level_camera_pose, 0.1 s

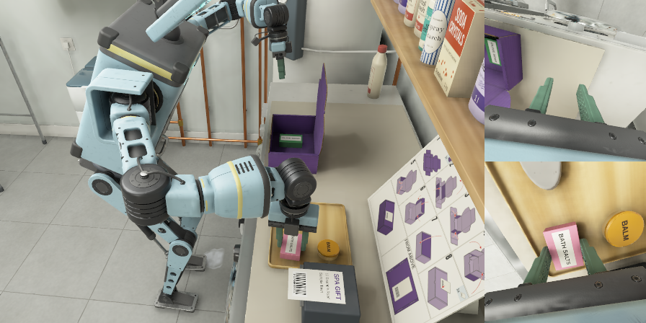R 101 739 626, 1 100 1, 98 -1 -22, 47. L 132 621 1338, 12 97 -21, 14 19 97, 40. Base. Camera 1631, -2 61 79, 100 3 0
R525685406501600501598499478047 L533655584512597479514519597040 B500500500

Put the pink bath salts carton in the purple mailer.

R525679406501600501598499478045
